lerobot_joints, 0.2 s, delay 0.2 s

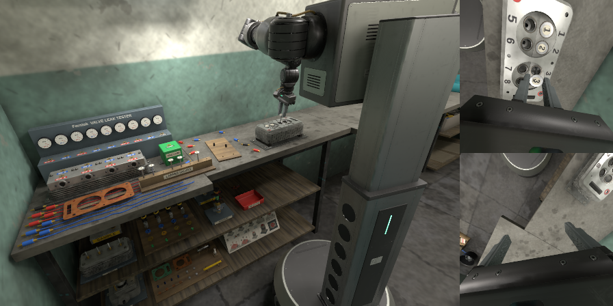R joints 123 35 -127 123 -62 14 -158, 450 -261 1102, 0 0 -100, 48 88 0, 110. L joints 95 0 -119 94 -64 -9 109, 519 46 947, 20 5 -98, 94 25 21, 26. Torso joints 836. Base. Camera -598 597 1341, 87 -19 -45, -24 -97 -6
{"right_j1.pos": 123.2, "right_j2.pos": 34.8, "right_j3.pos": -126.6, "right_j4.pos": 123.3, "right_j5.pos": -62.0, "right_j6.pos": 14.0, "right_j7.pos": -158.4, "right_grip.pos": 100, "left_j1.pos": 95.2, "left_j2.pos": 0.0, "left_j3.pos": -119.4, "left_j4.pos": 94.5, "left_j5.pos": -64.3, "left_j6.pos": -8.6, "left_j7.pos": 108.9, "left_grip.pos": 23, "t1.pos": 836.5, "forward.pos": 0.0, "left.pos": 0.0, "turn_left.pos": 0.0}

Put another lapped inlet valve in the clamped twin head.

{"right_j1.pos": 123.2, "right_j2.pos": 34.8, "right_j3.pos": -126.6, "right_j4.pos": 123.3, "right_j5.pos": -62.0, "right_j6.pos": 14.0, "right_j7.pos": -158.3, "right_grip.pos": 100, "left_j1.pos": 91.5, "left_j2.pos": -0.4, "left_j3.pos": -121.2, "left_j4.pos": 90.2, "left_j5.pos": -62.1, "left_j6.pos": -10.5, "left_j7.pos": 105.7, "left_grip.pos": 0, "t1.pos": 836.5, "forward.pos": 0.1, "left.pos": 0.0, "turn_left.pos": 0.0}
